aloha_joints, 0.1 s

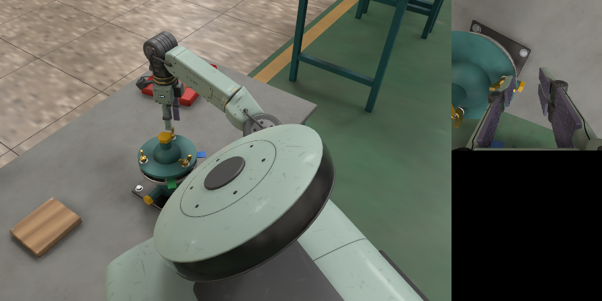R joints 56 113 -80 75 -70 105 -27, 769 -141 191, 0 0 -100, 78 -62 0, 36. Torso joints 592. Base. Camera -135 164 1004, 62 -34 -71, -48 -88 0
[0.969, 1.967, -1.397, 1.313, -1.221, 1.830, -0.474, 0.30, 0.592, 0.000, 0.000, 0.000]

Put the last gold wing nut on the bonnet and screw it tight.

[1.014, 1.982, -1.371, 1.355, -1.203, 1.840, -0.467, 0.30, 0.592, 0.000, 0.000, 0.000]
